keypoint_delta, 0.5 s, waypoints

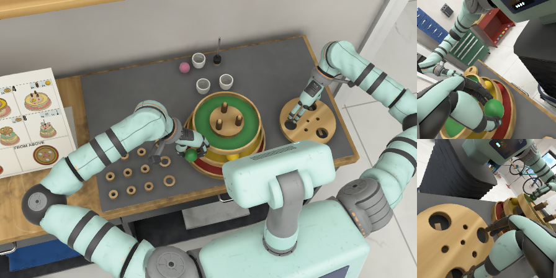R 344 1160 681, 0 100 0, -71 0 -70, 78, tips 13 -6 104, 18 85 106, 4 85 105. L 9 1072 493, -1 100 0, -99 -1 -16, 29, tips 13 -18 105, 20 -60 106, 5 -60 105. Base. Camera 1226, 4 89 45, 100 -5 0

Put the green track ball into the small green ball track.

R501500500502501503496501497t500500500i500500500m500500500 L597476537516500498486499502t501493499i499505499m500504499
